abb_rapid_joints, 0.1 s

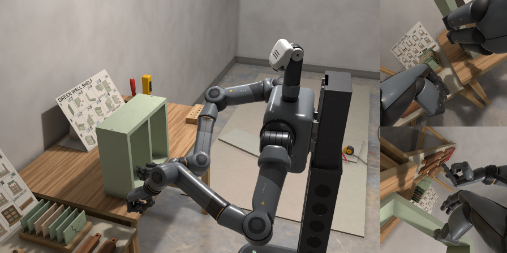R joints 84 10 -104 87 -18 -71 35, 560 230 159, 99 -15 -5, 15 99 3, 50, tips 17 14 123, 27 80 125, 6 80 124, -16 80 121. L joints -4 56 1 123 43 -73 26, 520 383 82, 0 2 -100, -100 0 0, 0, tips 23 -44 81, 23 -47 124, 6 -44 75, -13 -40 67. Torso joints 562. Base. Camera -9 1461 1092, 26 -84 -48, -96 -29 -1
T_ROB_R: MoveAbsJ [83.7,10.1,-104.0,87.1,-18.3,-70.6,35.4], vmax, fine, tool0;
T_ROB_R: g_MoveTo 49.8;
T_ROB_R: Set_thumb [17.1,13.8,123.2];
T_ROB_R: Set_index [26.5,79.7,124.6];
T_ROB_R: Set_middle [5.6,80.4,124.2];
T_ROB_R: Set_ring [-15.6,80.5,121.2];
T_ROB_L: MoveAbsJ [-3.5,56.0,1.4,122.8,42.7,-72.8,26.0], vmax, fine, tool0;
T_ROB_L: g_MoveTo 0.0;
T_ROB_L: Set_thumb [23.3,-44.2,80.5];
T_ROB_L: Set_index [23.5,-46.9,123.7];
T_ROB_L: Set_middle [5.6,-43.7,74.8];
T_ROB_L: Set_ring [-13.1,-40.5,66.9];
Set_torso [562.1];
Set_base [0.0,0.0,0.0];

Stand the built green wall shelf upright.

T_ROB_R: MoveAbsJ [82.4,7.8,-107.4,82.6,-21.8,-68.6,37.3], vmax, fine, tool0;
T_ROB_R: g_MoveTo 50.0;
T_ROB_R: Set_thumb [17.3,13.0,123.2];
T_ROB_R: Set_index [26.3,79.5,124.3];
T_ROB_R: Set_middle [5.6,80.5,124.2];
T_ROB_R: Set_ring [-16.0,80.6,121.2];
T_ROB_L: MoveAbsJ [-3.6,56.0,1.4,122.8,42.7,-72.7,26.0], vmax, fine, tool0;
T_ROB_L: Set_thumb [23.5,-44.6,80.6];
T_ROB_L: Set_index [23.5,-46.8,124.0];
T_ROB_L: Set_middle [5.6,-43.7,74.7];
T_ROB_L: Set_ring [-13.1,-40.5,66.8];
